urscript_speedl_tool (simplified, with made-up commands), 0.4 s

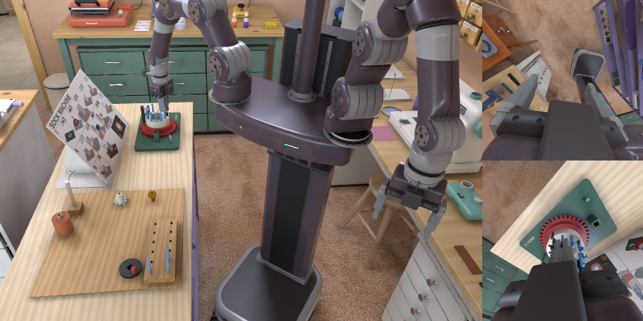R -294 789 1338, 0 100 0, -43 0 -90, 4. L 359 583 546, 0 100 0, -85 0 53, 94. Base. Camera 1738, 2 62 79, 100 -3 0

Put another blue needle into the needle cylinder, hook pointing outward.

right: speedl(in_tool([0.000, 0.001, 0.023, 0.00, 0.00, 0.00]), a=5)
right: rq_move(255)
left: speedl(in_tool([0.000, 0.000, 0.000, 0.00, 0.00, 0.00]), a=5)
left: rq_move(0)
set_base([0.000, 0.000, 0.000])
